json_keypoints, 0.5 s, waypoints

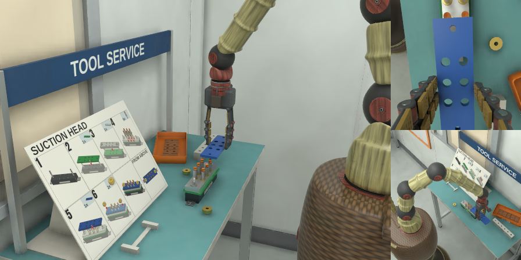R 533 -199 114, 0 -1 -100, 99 11 0, 53. Base. Camera 45 985 605, 41 -85 -34, -90 -44 3
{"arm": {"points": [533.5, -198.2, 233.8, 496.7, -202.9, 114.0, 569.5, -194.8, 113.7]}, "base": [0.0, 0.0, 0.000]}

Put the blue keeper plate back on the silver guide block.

{"arm": {"points": [525.6, -78.7, 235.8, 492.6, -81.3, 116.1, 556.4, -74.8, 115.6]}, "base": [0.4, -0.4, 0.000]}
